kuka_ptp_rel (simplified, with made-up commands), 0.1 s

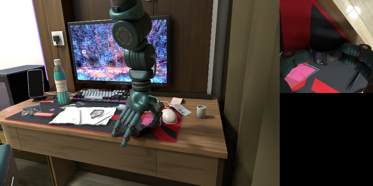R joints -33 52 105 0 24 -151, 490 308 7, 0 0 -100, -100 -7 0, 45, tips 0 -33 128, 35 90 139, 12 30 130, -12 30 130, -35 93 137. Camera 234 -190 317, 43 85 -30, 89 -46 -4

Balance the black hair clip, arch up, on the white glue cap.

PTP_REL {A1 0.02, A2 -0.40, A3 0.06, A4 -0.06, A5 0.40, A6 0.23}
GRIP(28.7)
SET_index({index_x 0.0, index_y -2.0, index_z 0.4})
